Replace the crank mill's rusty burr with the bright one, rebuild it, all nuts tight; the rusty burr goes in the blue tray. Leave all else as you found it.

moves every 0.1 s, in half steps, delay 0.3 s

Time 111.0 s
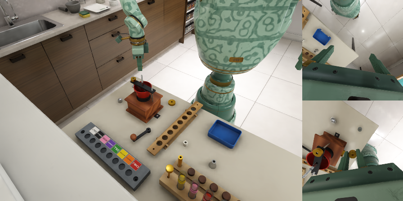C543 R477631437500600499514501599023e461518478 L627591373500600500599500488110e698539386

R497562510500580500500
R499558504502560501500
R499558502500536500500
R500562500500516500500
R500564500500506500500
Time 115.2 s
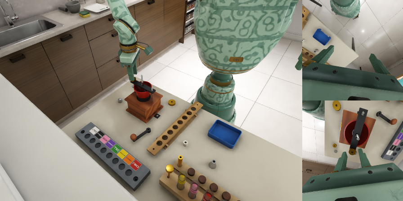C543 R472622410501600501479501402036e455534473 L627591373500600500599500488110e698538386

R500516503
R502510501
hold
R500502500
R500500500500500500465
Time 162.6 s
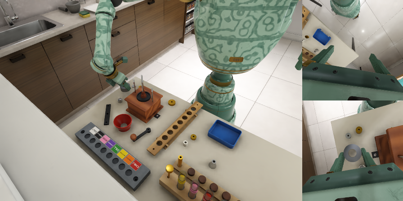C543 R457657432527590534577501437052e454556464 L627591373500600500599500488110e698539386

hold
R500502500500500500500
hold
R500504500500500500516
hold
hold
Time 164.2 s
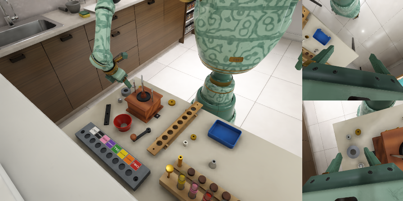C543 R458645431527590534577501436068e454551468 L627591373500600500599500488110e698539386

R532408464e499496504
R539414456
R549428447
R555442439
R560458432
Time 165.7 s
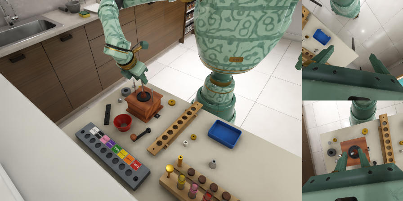C543 R482624402527590535578501437034e455555454 L627591373500600500599500488110e698539386

R499530502
R500516500
R500506500
hold
R500500500500502500500
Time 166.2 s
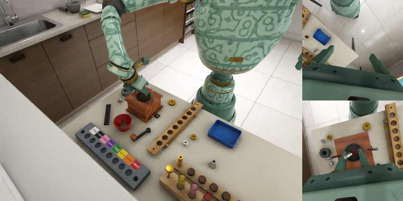C543 R482638402527590535578501437034e456561450 L627591373500600500599500488110e698539386

R500500500500502500466
hold
hold
hold
hold
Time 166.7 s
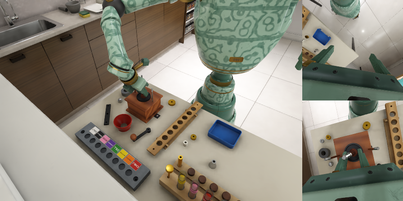C543 R482638402527590535577501437017e456562450 L627591373500600500599500488110e698539386

hold
R502476501
R502452501
R500424503
R500404503
R500400503
R500406503501498498500
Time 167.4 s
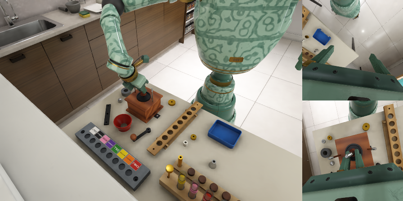C543 R482634402527590534577501436015e456560452 L627591372500600501599500488110e698539386

R502422501500496500500
R504440498500492500500
R519464492496474502500
R539488482491454505500
R558510474483434509500e509512449
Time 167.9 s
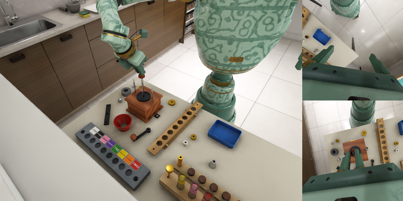C543 R482609402527590534578501437015e454552456 L627591373500600500599500488110e698539386

R569522470474420508500
R573528468469414504500
R573532468470414500500
R573534468471412495500
R573536468475412490500
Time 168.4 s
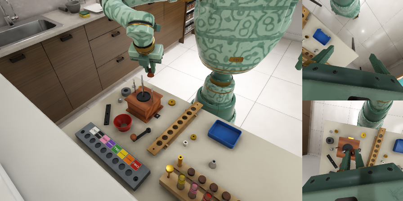C543 R496607396502596528599501489015e457556442 L627591372500600501599500488110e698538386

R574538466480410487500
R572540465484410488500
R574542466490408490500
R574542466496408495500e552566452
R574542463500408503500e564562443
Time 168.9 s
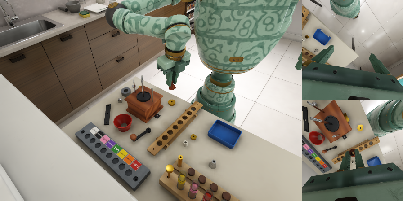C543 R516617386496600503574501568015e464570432 L627591373500600500599500488110e698538386

R572544465500408510500e572554442
R573544468498410516500e579550447
R572544469495410519500
R570544468490410523500
R567546468485412523500
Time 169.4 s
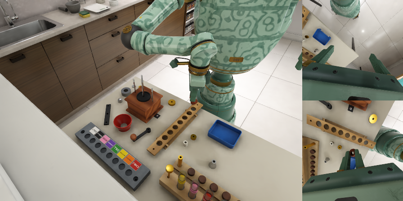C543 R537629377493600499495501600015e482585417 L627591372500600500599500488110e698538386

R566546470480414523500
R563542470477418520500
R555538474477426513500
R546532480481438508500
R532524484486454505500
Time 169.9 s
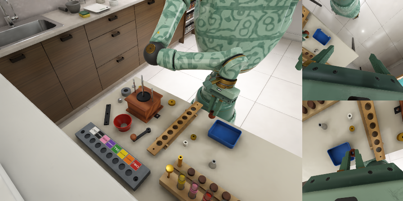C543 R556641368481595476422501563015e501598413 L627591372500600500599500488110e698538386

R521516489492468501500
R509510495497484500500
hold
R499500502500500500500
hold
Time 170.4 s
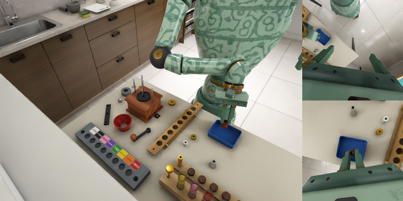C543 R566647364491590457403501523015e503599414 L627591373500600500599500488110e698538386

R500502500
R500514497
R500526497
R500536497
R500540500
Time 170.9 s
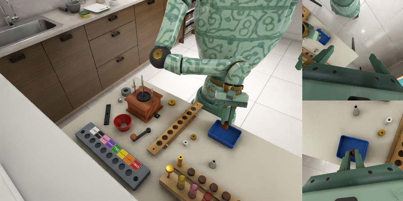C543 R566649363491590457402501521015e503600414 L627591373500600500599500488110e698538386

R500532503
R500522503
hold
R499506502
hold
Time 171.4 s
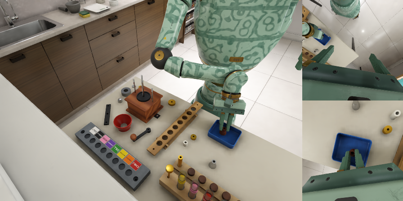C543 R566657363491590457402501521015e504602415 L627591373500600500599500488110e698538386

hold
R499506502501500498519
hold
R500504500
hold
R500488500
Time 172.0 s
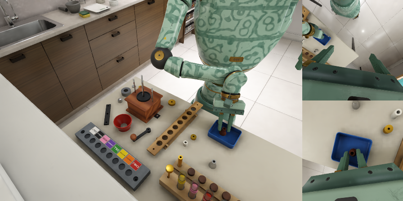C543 R566658363491590456402501521034e504602416 L627591373500600501599500488110e698539386

R500470500
R500458497
R496456492
R487462475500498500500
R472472448
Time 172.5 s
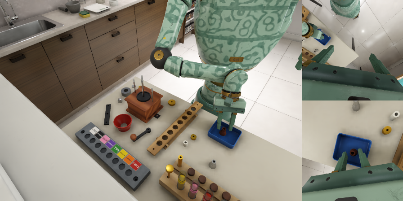C543 R566654363492590457402501521034e503601415 L627591373500600500599500488110e698538386

R460482427500498500500
R455488415500496500500
R455496415500496500500
R456502416498496499500
R462508425
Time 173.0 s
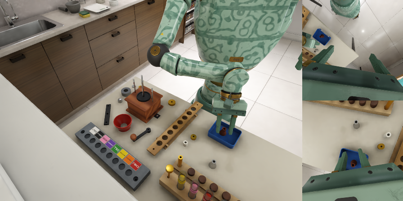C543 R558646347492590457402501519034e500594410 L627591372500600500599500488110e698538386

R468512437
R477516455499498502500
R484518472
R493516487498498499500
hold
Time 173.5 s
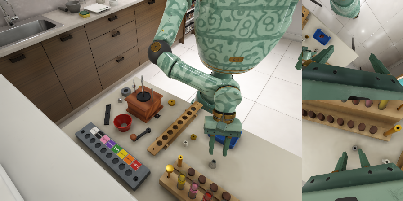C543 R549648330493590457402501518034e502590406 L627591372500600500599500488110e698538386

hold
hold
R501516506
R500532510
R500534507
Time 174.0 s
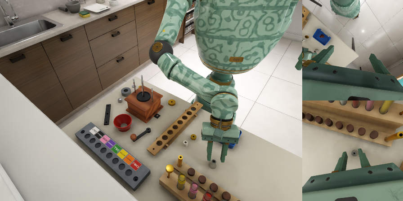C543 R548651327494590457401501516034e503590405 L627591373500600500599500488110e698538386

R500524503
R500514503
R502506501
R500502500
hold
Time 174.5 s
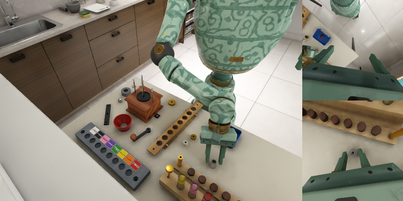C543 R548658328494590457401501516034e504592406 L627591372500600500599500488110e698538386

hold
R500498500500500500466
hold
hold
hold
hold
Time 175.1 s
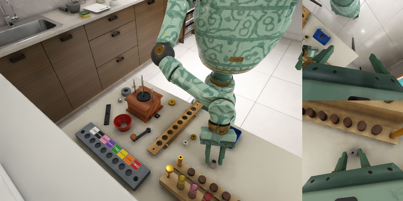C543 R548658328494590457401501516022e505593406 L627591373500600500599500488110e698538386

hold
R499482502500502500500
R495464506502510501500
R484454518508532499500
R472452534516556495500
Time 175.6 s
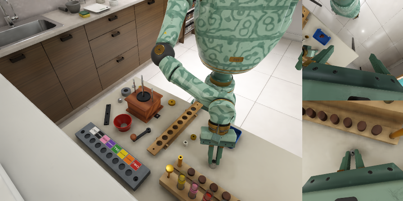C543 R548657328494590457401501517015e504592406 L627591372500600501599500488110e698539386

R459448547523574490500
R453446555527584485500
R449446559525588481500
R445448561521590479500
R444450563515590477500
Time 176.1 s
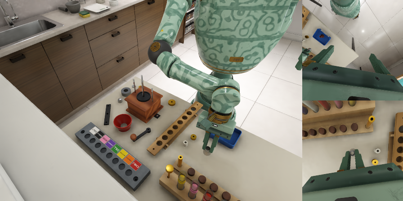C543 R540644337483596477424502565015e500589406 L627591372500600501599500488110e698538386

R446452564513592477500
R444452566507592480500
R443454567504592485500
R442454569502592491500
R441454570502594497500
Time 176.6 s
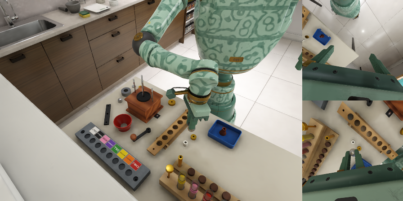C543 R526632352493600497491502600015e487584411 L627591373500600501599500488110e698539386

R442458572508594503500
R444460570512594507500
R442462569518592509500
R442462569523592510500
R442462569527590508500
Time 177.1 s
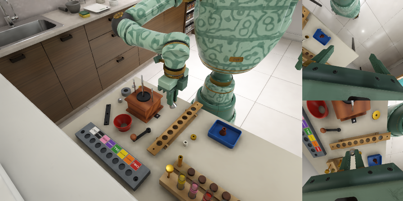C543 R508619372496600503577501564015e465568429 L627591373500600501599500488110e698539386

R445464569532590504500
R443466567533590500500
R446470564531584496500
R452474556526574492500
R459482547519562492500
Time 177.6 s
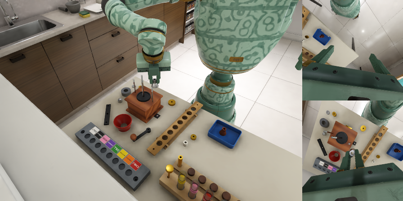C543 R494610389501597526600500494015e459557438 L627591373500600501599500488110e698539386

R470492535512546494500
R482500524507530498500
R491502511503516500500
hold
hold
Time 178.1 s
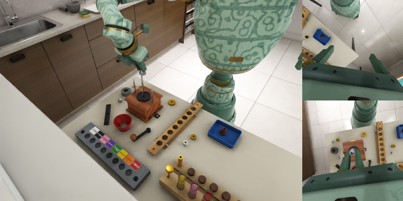C543 R483606402526590535579501438015e454550455 L627591373500600500599500488110e698539386

R498502499
R497504498
R498514499
R500522500
R500526500
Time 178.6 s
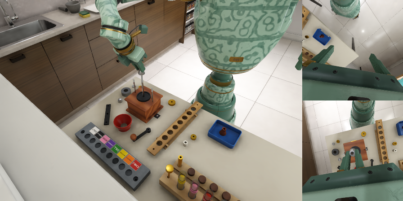C543 R482607402527590535577501437015e454550455 L627591373500600500599500488110e698538386

R500528500
R500528500
R502526501
R502524501
R500520500
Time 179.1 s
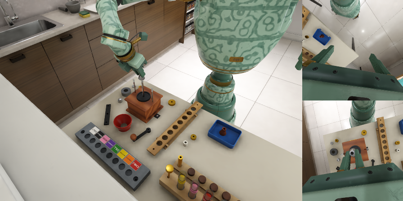C543 R482613402527590535577501437015e454552454 L627591373500600500599500488110e698538386

R500512500
hold
hold
hold
R500514500
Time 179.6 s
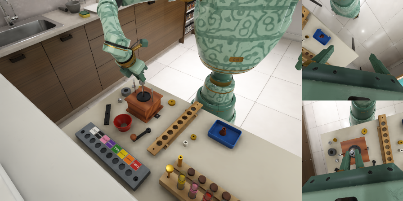C543 R482619402527590535577501437015e455553453 L627591373500600500599500488110e698538386

R500534500
R500552500
R500562500
R500560500
R500552500
R500538500
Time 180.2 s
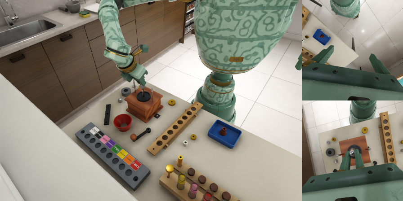C543 R482627402527590535578501437015e455557451 L627591373500600500599500488110e698538386

R500526500
R499512502
hold
hold
hold
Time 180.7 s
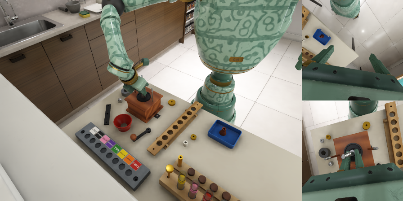C543 R482639402527590535578501437014e456560449 L627591373500600500599500488110e698538386

R499504502500500500520
hold
R500502500
hold
R500484500
R500464500
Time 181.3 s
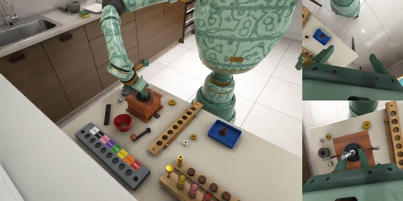C543 R482639402527590535578501437034e456560449 L627591373500600501599500488110e698539386

R502440501
R502414501
R500404503
R500408503
R498422503
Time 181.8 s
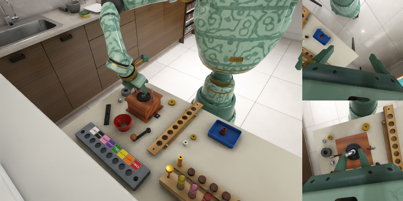C543 R482630402527590534577501437034e455556452 L627591372500600501599500488110e698538386

R494438508
R479460527
R457482553
R442506572
R439530576
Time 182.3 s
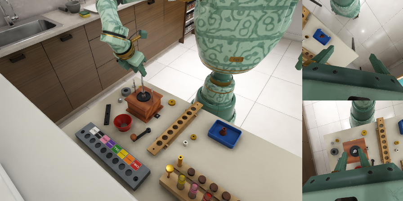C543 R481609403527590534577501437034e454550458 L627591372500600501599500488110e698538386

R441550570500500500534
R448568561
R455582551
R466590542
R473598532
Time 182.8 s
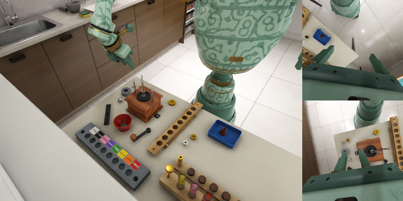C543 R466616422528590534577500437064e454545474 L627591373500600500599500488110e698539386

R480600523499500502500
R486594515
R493580510
R498564506
R499544502
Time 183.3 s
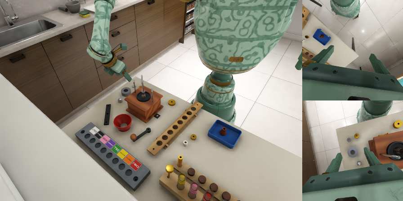C543 R458642431528589535577501437068e454550469 L627591373500600500599500488110e698538386

R500526500
hold
hold
R500498500
hold
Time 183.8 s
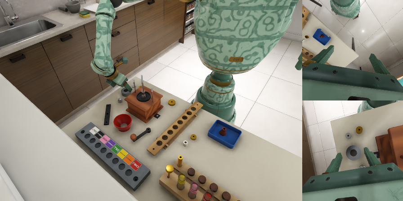C543 R457655432528590535578501437068e454555464 L627591373500600500599500488110e698538386

R500506500
R498520499
R498528499500502500500
R500524500
R502516501
